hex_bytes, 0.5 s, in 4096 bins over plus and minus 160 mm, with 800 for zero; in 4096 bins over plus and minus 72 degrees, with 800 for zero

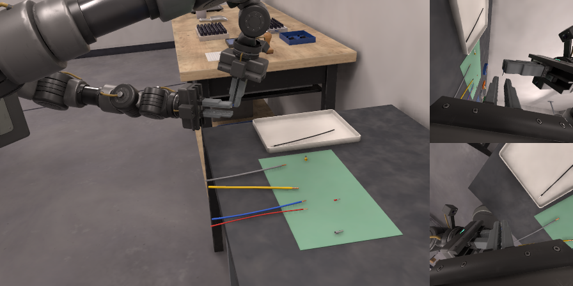R 22 361 921, -26 96 4, 89 26 -37, 4. L 1 370 889, 92 0 -38, 0 -100 0, 14. Camera 494, -4 46 89, 100 8 0

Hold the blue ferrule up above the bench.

7607F7805800800800FFF7FF800800800800800E05
